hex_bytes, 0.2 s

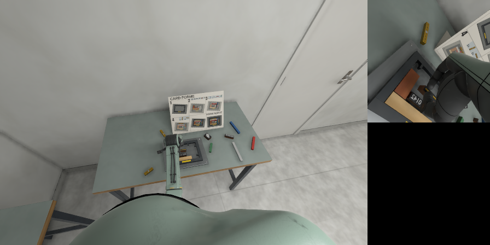R -29 879 486, 31 94 -14, -17 20 97, 1, tips 23 41 129, 25 67 131, 8 53 79, -13 50 70. Base. Head -31 50. Camera 939, 0 77 64, 100 0 0

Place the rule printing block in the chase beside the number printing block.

80F8148587F28127FEFEE800800800800800800800800800800800800800800800800800
